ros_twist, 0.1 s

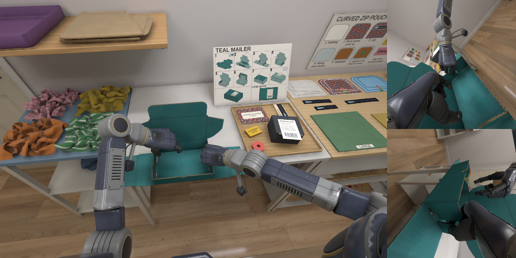R 509 -123 862, 72 -5 -69, 9 100 1, 0, tips 10 43 124, 16 54 126, 6 45 63, -10 42 56, -22 42 51. L 489 37 932, 24 -7 -97, 0 100 -7, 39, tips 15 -10 124, 15 -83 125, 7 -44 74, -10 -40 66, -21 -40 59. Base. Head -7 49. Camera 107 -10 1488, 66 -8 -75, -12 -99 0

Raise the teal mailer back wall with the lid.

right_twist: {linear: {x: 0.000, y: 0.000, z: 0.000}, angular: {x: 0.00, y: 0.00, z: 0.00}}
right_gripper: {position: 0.000}
right_thumb: {thumb_x: 0.000, thumb_y: 0.000, thumb_z: 0.000}
right_index: {index_x: 0.000, index_y: 0.000, index_z: 0.000}
right_middle: {middle_x: 0.000, middle_y: 0.000, middle_z: 0.000}
right_ring: {ring_x: 0.000, ring_y: 0.000, ring_z: 0.000}
right_little: {little_x: 0.000, little_y: 0.000, little_z: 0.000}
left_twist: {linear: {x: -0.051, y: 0.101, z: -0.003}, angular: {x: -0.27, y: 0.54, z: -0.14}}
left_gripper: {position: 0.039}
left_thumb: {thumb_x: 0.000, thumb_y: 0.000, thumb_z: 0.000}
left_index: {index_x: 0.000, index_y: 0.000, index_z: 0.000}
left_middle: {middle_x: 0.000, middle_y: 0.000, middle_z: 0.000}
left_ring: {ring_x: 0.000, ring_y: 0.000, ring_z: 0.000}
left_little: {little_x: 0.000, little_y: 0.000, little_z: 0.000}
cmd_vel: {linear: {x: 0.000, y: 0.000}, angular: {z: 0.00}}
head: {pan: 0.00, tilt: 0.00}
